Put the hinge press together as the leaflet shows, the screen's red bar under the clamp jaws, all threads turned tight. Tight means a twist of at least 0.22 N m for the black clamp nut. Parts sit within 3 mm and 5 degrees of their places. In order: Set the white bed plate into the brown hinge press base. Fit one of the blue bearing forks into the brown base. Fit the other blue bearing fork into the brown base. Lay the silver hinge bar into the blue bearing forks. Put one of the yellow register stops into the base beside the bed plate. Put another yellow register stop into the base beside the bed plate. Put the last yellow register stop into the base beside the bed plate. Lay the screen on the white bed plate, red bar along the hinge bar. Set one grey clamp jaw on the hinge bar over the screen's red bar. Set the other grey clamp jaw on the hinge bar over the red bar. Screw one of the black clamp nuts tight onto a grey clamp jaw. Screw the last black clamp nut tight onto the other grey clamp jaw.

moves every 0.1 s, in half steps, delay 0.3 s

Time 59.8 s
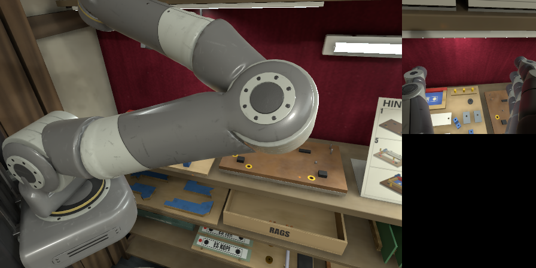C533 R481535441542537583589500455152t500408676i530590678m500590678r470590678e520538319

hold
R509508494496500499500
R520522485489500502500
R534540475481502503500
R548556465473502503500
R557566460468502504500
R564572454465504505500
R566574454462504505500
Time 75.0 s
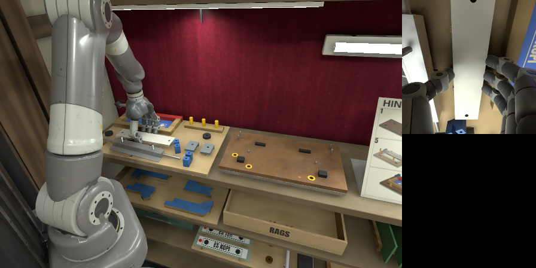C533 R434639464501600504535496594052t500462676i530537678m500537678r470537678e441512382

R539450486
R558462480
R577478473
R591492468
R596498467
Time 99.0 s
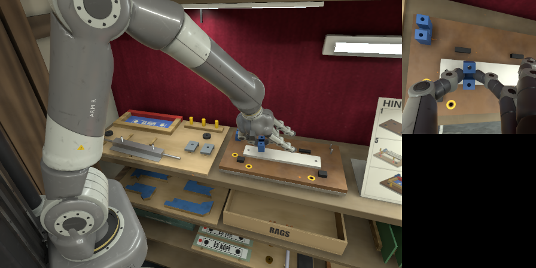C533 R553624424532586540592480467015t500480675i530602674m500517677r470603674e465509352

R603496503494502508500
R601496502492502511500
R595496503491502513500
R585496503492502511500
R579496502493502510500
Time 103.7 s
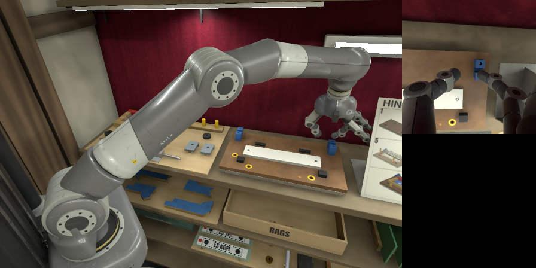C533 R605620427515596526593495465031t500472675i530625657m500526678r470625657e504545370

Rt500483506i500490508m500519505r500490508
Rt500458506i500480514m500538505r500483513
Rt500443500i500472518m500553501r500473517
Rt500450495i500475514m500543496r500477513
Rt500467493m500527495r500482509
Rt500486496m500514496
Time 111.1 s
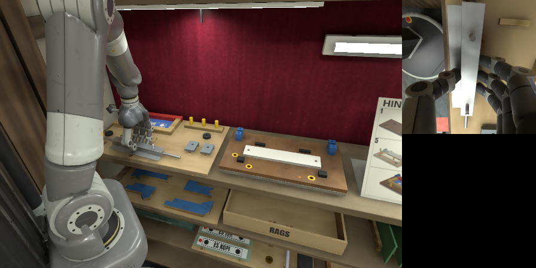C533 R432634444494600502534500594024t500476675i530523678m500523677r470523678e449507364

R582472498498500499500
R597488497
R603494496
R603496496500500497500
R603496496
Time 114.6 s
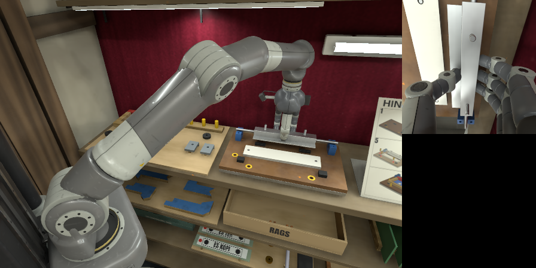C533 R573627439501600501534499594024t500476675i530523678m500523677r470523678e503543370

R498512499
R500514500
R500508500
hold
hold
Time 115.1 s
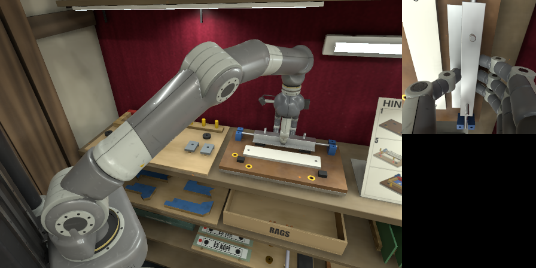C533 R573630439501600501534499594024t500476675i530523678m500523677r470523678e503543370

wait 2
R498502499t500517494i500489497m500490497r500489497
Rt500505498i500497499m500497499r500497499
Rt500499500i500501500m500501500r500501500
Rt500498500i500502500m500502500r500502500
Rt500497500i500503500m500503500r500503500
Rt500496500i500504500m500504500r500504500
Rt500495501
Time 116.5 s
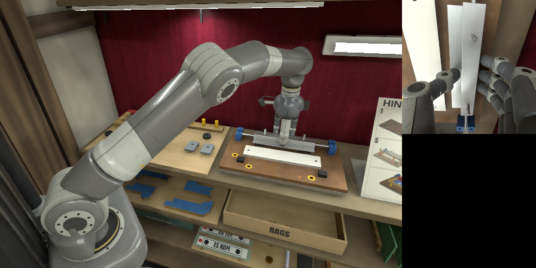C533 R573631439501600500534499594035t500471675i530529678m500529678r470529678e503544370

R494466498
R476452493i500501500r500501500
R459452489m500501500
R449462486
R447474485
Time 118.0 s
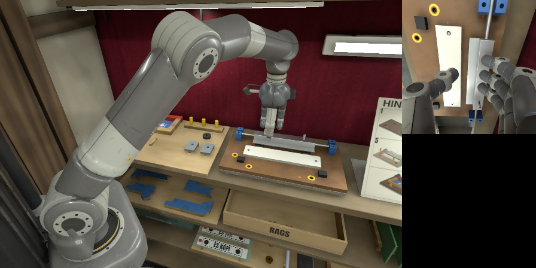C533 R558618435501600501534499594039t500468676i530530678m500530678r470530678e492528363

R500498500t500452498i500575477m500549497r500575477
Rt500464494i500553476m500534494r500553476
hold
Ri500511492m500506498r500511491
Rr500505496
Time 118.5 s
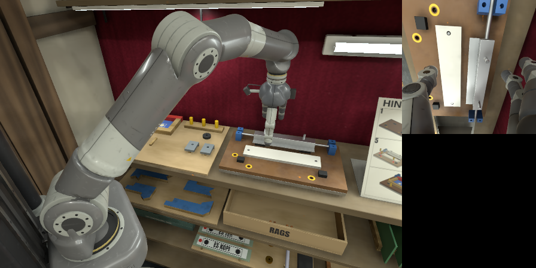C533 R558618435501600501534499594145t500417679i530614665m500585680r470614665e492528363

R499498502502502501500t500503499i500502498m500495500
R492488504506504499500t500510499m500488500
R485482507508508499500t500511499m500488500
R475486514516516499500t500510499m500489499
R465498522521522498500t500508500m500489500e476472464
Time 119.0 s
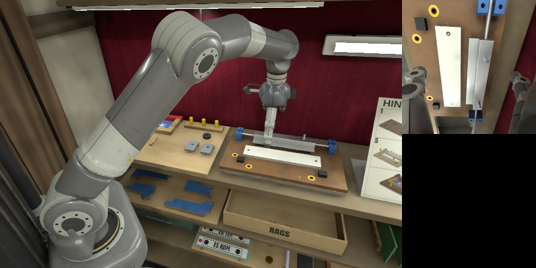C533 R558617436501600502535498594152t500411677i530623659m500587678r470625657e492528363

R456504525527526497500t500507500m500488500
R447506531534530497500t500506500m500488500
R439506538539534496500t500507500m500488500
R435508540541538497500t500507500m500488500
R429508543539542500500t500508500m500488500
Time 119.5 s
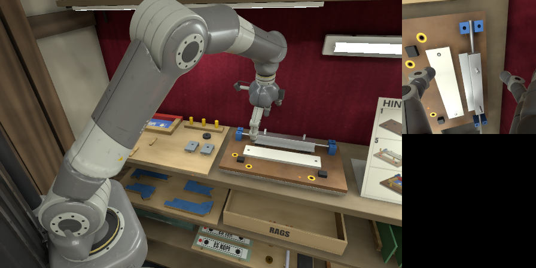C533 R547616443507597523554477581117t500426676i530621660m500566678r470625657e483519353

R425508548535544505500t500508499m500488500
R423508551530544513500t500509499m500488500
R422510553527546521500t500509500m500488500
R422508556521546527500t500510500m500488500
R423508554515542527500t500510500m500488500
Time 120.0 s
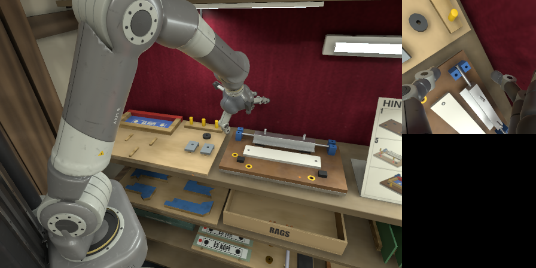C533 R530618454519586547578458546092t500435676i530621660m500550678r470625657e469511350

R431506547510538524500t500510500m500488500e474496531
R439506543509536518500t500511500m500488500e473496528
R445504540507534515500t500512500m500495500e471498531
R449504535505530511500t500512500m500495500e468498532
R454504531503528507500t500512500m500497500e468498532
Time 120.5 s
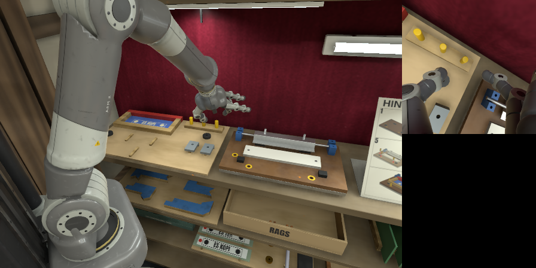C533 R510620468520583552597475503061t500448676i530621660m500533678r470625657e459508358

R457504531503528507500t500512500e468500532
R455504532503530507500t500512500e470504533
R453504533501532506500t500505499i500503497m500491498r500499501e470506535
R450504533502532504500t500502500i500504496m500499500r500501500e471506538
R452502535502530504500t500504499i500504497m500495499r500500501e472508537
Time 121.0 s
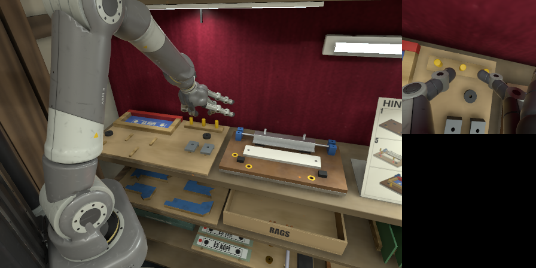C533 R495621479528583548595485472036t500466676i530621660m500526678r470625657e450508368

R459504530502528504500t500513497i500501499m500486495r500495504
R471512521502520504500t500501500i500504497m500501500r500499500
R482518512502512501500t500500501m500507502r500502499
R494512505
Rt500499501
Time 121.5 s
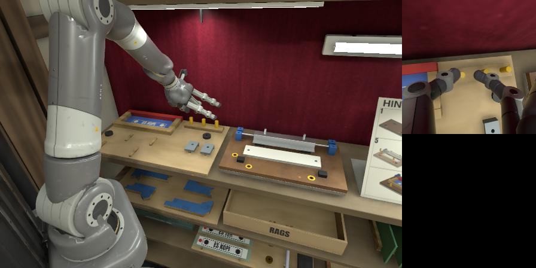C533 R483623487536584541585489448016t500475674i530623659m500514675r470621660e443510377

R501500498i500501499m500502500
hold
R500502500
R501510498499500502500i500502498
R501522498
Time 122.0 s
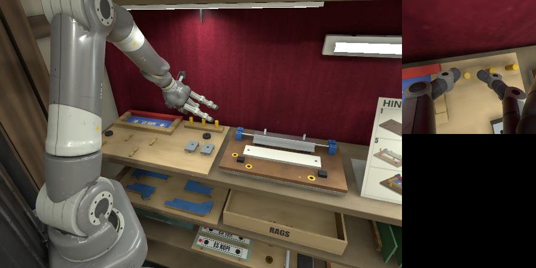C533 R483625487537584540584489446030t500472676i530623658m500525678r470625657e442511379

R501530498
R500530497
R498526499
R500520500
R500512500
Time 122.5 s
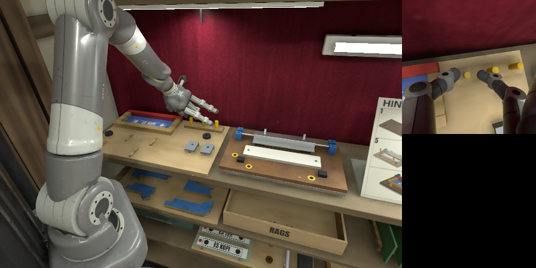C533 R483630487536584540584490446030t500472676i530623659m500525678r470625657e443512381

hold
hold
Rt500503500i500502498m500497500
Rt500505500m500495500
Rt500505500
Rt500505500m500495500
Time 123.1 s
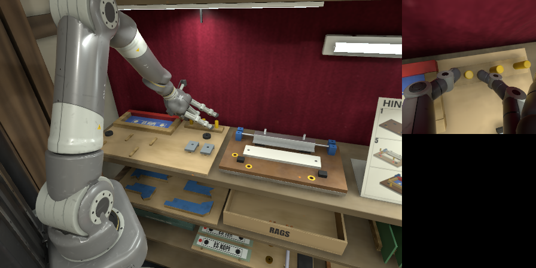C533 R483634487536584540584490446030t500472676i530623659m500525678r470625657e443513384

Rt500505500m500495500
Rt500505500m500495500
Rt500505500m500495500
Rt500505500m500495500
Rt500503499i500502498m500495498r500499501
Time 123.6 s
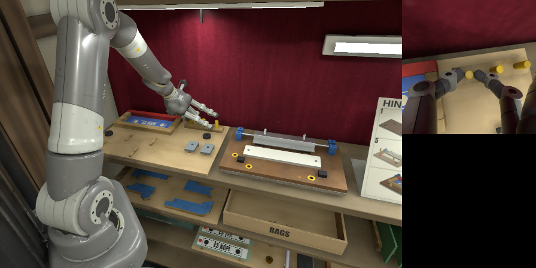C533 R483634487536584540584490446016t500479676i530622659m500518678r470625657e443513384

Rt500506497i500499501m500490495r500493506
Rt500509496i500494505m500485493
Ri500492507m500486494r500492506
Ri500491507m500486495r500492506
Ri500492506r500492506
Rr500492505
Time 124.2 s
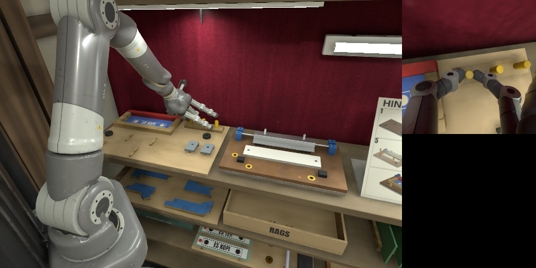C533 R483634487536584540584490446011t500481676i530620661m500516677r470620661e443513384

R501498498t500510496i500497502r500492505
R503482495r500492505
R509464487499498502500r500492505
R528466463497494505500r500492505
R548480438494490505500i500499501r500493504
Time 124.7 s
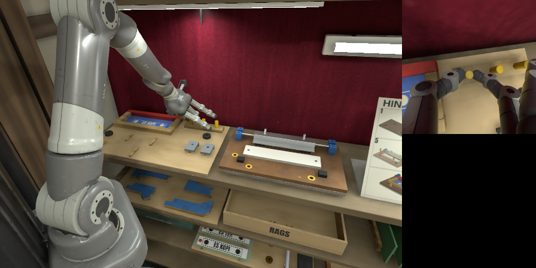C533 R483633487536584540584490446011t500482676i530609670m500515678r470607670e443513383

R559490426493486507500
R557494425491486509500e517486451
R557496425494486508500e507488459
R556496430497486505500e507488459
R558496428499488504500e507490461
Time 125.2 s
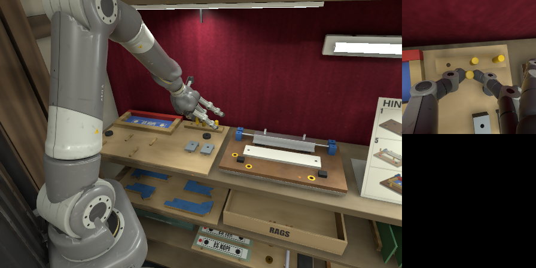C533 R492627475530587539588491453011t500482675i530608670m500516678r470598675e447509372

R554496430499488504500e505492465
R551496431503486502500e508494464
R551498431504486501500
R554496430506488499500
R551498431507488497500
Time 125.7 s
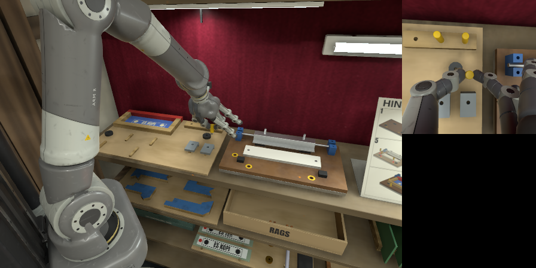C533 R507626455521589540593494464011t500482675i530606672m500516678r470597676e449506361

R551498431508486496500
R549500437508488496500
R533510457505492496500
R516516477
R506512492500498500500
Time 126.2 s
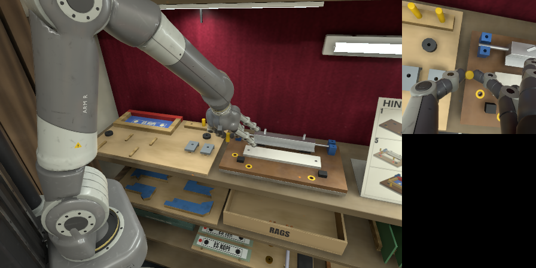C533 R521625436517586548597494475011t500482675i530606672m500516678r470597676e452505351

R501504498
hold
hold
R497500483
R495500469
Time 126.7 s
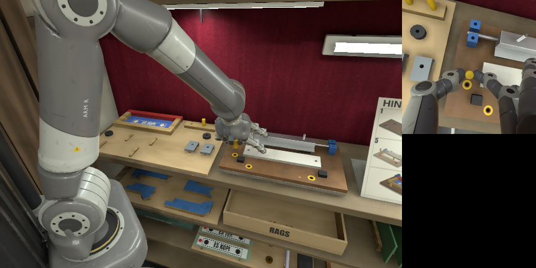C533 R526627430516585551598494479011t500482675i530606672m500516678r470597676e455505348

R492502473500502500500
R496506485
R500510493
R501512496
R500516500
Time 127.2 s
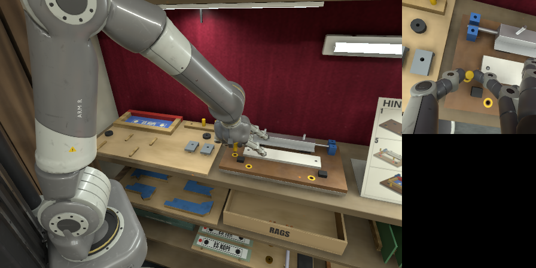C533 R525628425517585551597494478011t500482675i530606672m500516678r470597676e452505347

R499520502
hold
R498504499
hold
hold
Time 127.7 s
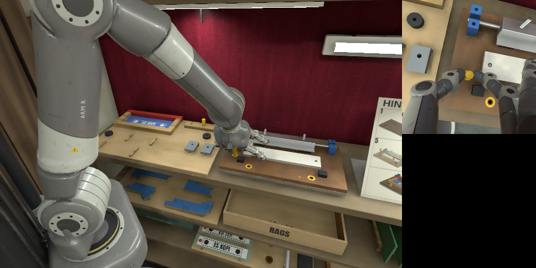C533 R525632425517585550597494478010t500482675i530606672m500516678r470597676e455505347

hold
hold
hold
hold
hold
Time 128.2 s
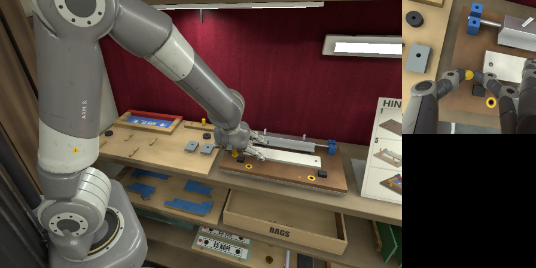C533 R525632424517585550597493478010t500482675i530606672m500516678r470597676e455505347

Rt500506498m500490496
Rt500501499i500501500m500498499
Rt500499500m500501500
Rt500498500m500502500
Rt500497500i500501500m500503500
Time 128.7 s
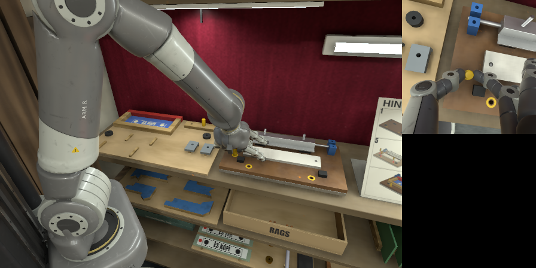C533 R525632424517585550597493478011t500482675i530606672m500516678r470597676e455505347

Rt500494500i500501500m500505500r500503498
Rt500493500i500510493m500507500r500515491
Rt500495500i500508494m500505500r500517490
Ri500514489r500516490
Ri500511491r500514489
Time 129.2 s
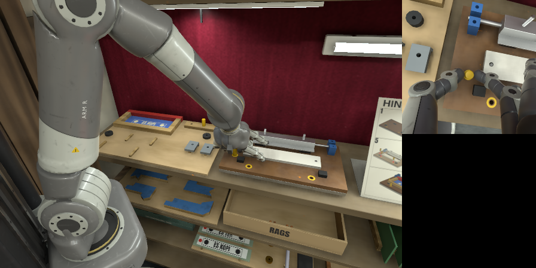C533 R525632424517585550597494478018t500478676i530607671m500519678r470597676e455505347

R500494500i500509492r500511491
R500476503
R495458511500502500500t500499500m500501500
R483452535499508502500i500502499
R473458557497512500500r500501499
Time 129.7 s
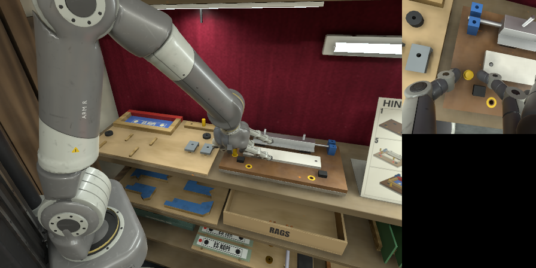C533 R525632424517585550597494478028t500474676i530622659m500524678r470620661e455505347

R468478568494514501500t500499500
R466494569494514501500
R468500570497516500500
R466500569498516499500
R466498569498516499500
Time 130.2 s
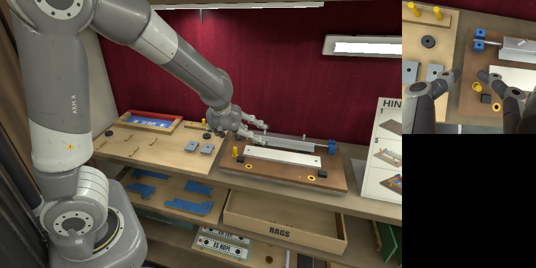C533 R520622435520586547595494471029t500473676i530625657m500525678r470624657e447504349

R466498569498516499500
R466500569500516497500
R465500568501516496500
R464500572502516497500
R462500576503516495500
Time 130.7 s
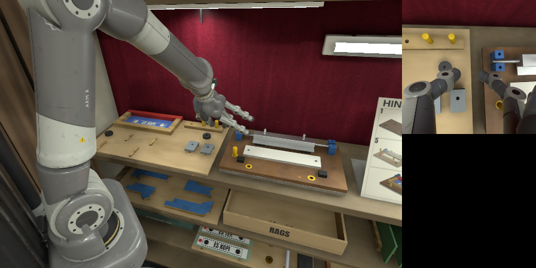C533 R511622454527587541590493457030t500472676i530625657m500525678r470624657e447505358

R463500574503516495500e491516552
R464500572503516495500
R475510553502512497500
R484520530502506497500
R496518509
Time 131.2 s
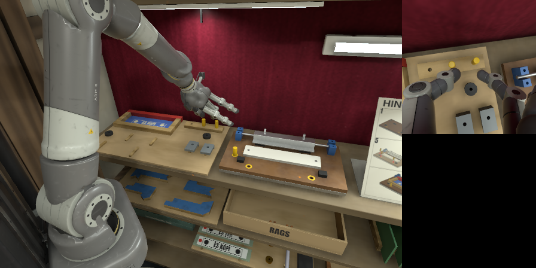C533 R500622475536585538582490444030t500472676i530625657m500525678r470624657e444508372

hold
hold
hold
R500512500
R500524500500502500500
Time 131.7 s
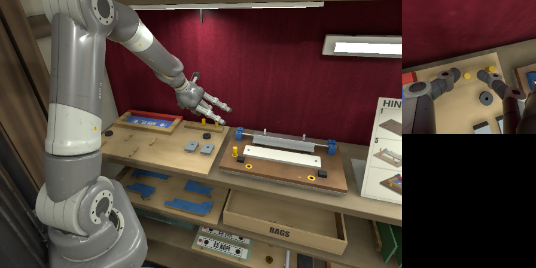C533 R497625483540584537579489439030t500472676i530625657m500525678r470624657e443511380

R500530500
R498530499
R501526498
R500520500
R500510500
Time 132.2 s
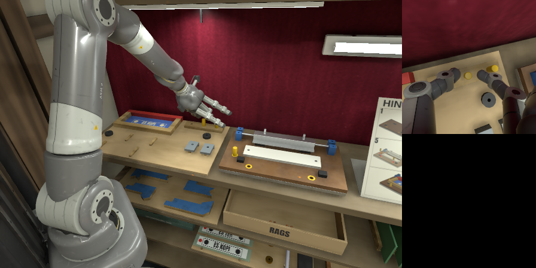C533 R497629483540584536578489439030t500472676i530625657m500525678r470624657e442512382

hold
hold
Rt500504500m500496500
Rt500505500m500495500
hold
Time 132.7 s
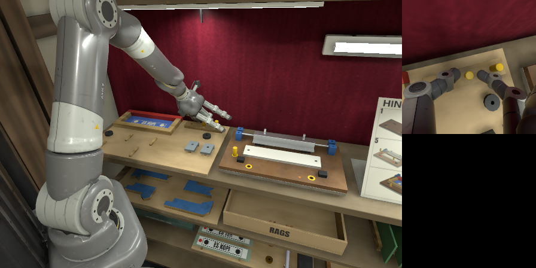C533 R497634482540584536578489439030t500472676i530625657m500525678r470624657e442514385

Rt500505500m500495500
Rt500505500m500495500
Rt500505500m500495500
Rt500505500m500495500
Rt500501500m500499500
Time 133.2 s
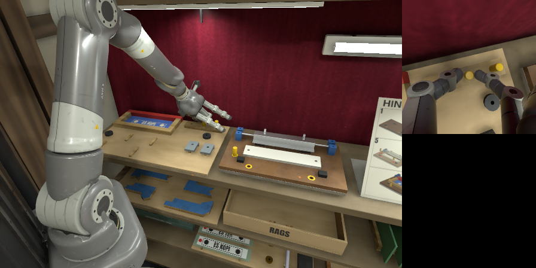C533 R497634482540584536578489439019t500478676i530625657m500519678r470624657e442514385

Rt500503499i500498501m500494498r500498501
Rt500506497i500494505m500489495r500493506
Rt500509496i500493506m500485493r500493506
Ri500492506m500486494r500492506
Rt500509497i500492506m500486495r500492506
Ri500492506r500492506
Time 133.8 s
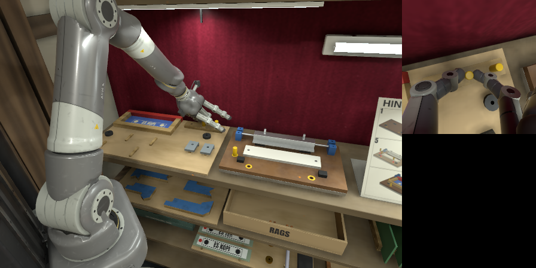C533 R497634482540584536578489439012t500481676i530622659m500516678r470622659e442514385

Ri500492505r500492505
R500496500i500492505r500492505
R501480498i500492505r500492505
R502462497i500492505r500492505
R504450491500498500500i500492505r500492504
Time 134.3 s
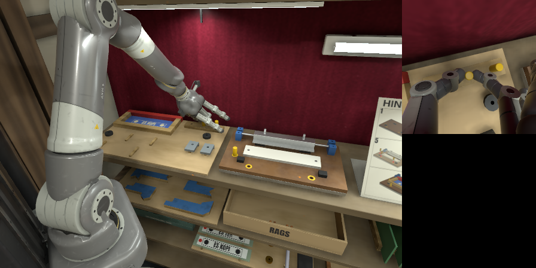C533 R497634482540584536578489439011t500481676i530611668m500515678r470610668e442514385

R509446484499494502500
R520450465498492503500r500495502
R529460447498490503500
R537476433498484503500
R544492423497482505500
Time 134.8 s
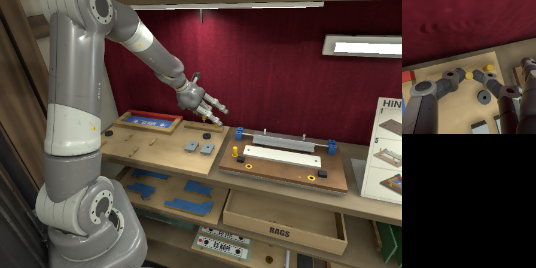C533 R498623480539584537579489440011t500481676i530599675m500515678r470598675e443510377

R546498420499482504500
R545500422500482503500
R541500427502484501500
R536502435503486500500
R533500438504486498500
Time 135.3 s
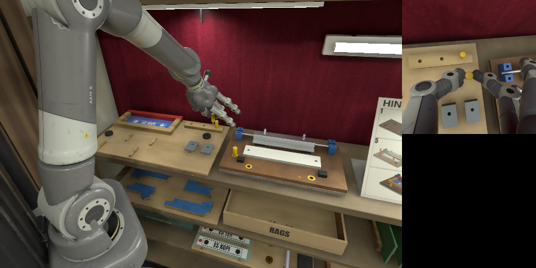C533 R508618462531586541587491452011t500481676i530598676m500515678r470596676e445505361

R533500438504486498500
R535500439504486498500
R535502439503486500500
R538500431502484501500
R546500420499482502500
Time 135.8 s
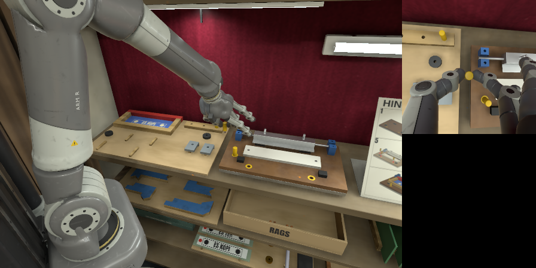C533 R518617444526584547593491464011t500481676i530598676m500515678r470596676e445503351

R548502417499482502500
R546506420498482503500
R537522436498486503500
R524540458499490502500
R512542479
